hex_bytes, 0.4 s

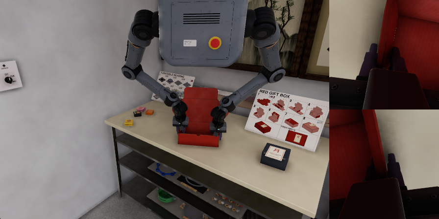R 326 711 1210, 13 93 33, 98 -7 -19, 16. L 94 691 1256, 6 94 35, 98 1 -18, 26. Base. Camera 1533, -1 39 92, 100 2 0

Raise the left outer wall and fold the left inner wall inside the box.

81581577D876799805DC88367AE79980B8187EEE5F800800800
